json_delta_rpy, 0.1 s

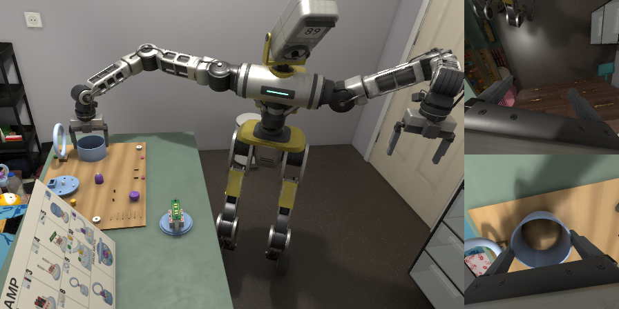R 245 -670 58, 0 0 -100, -45 89 0, 103. L 357 401 333, 0 0 -100, 0 100 0, 110. Base. Camera 1208 40 798, -82 -13 -56, -22 97 9

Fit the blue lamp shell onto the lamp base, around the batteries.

{"right": {"position": {"x": 3.5, "y": 6.2, "z": 5.6}, "grip": 0.85}}
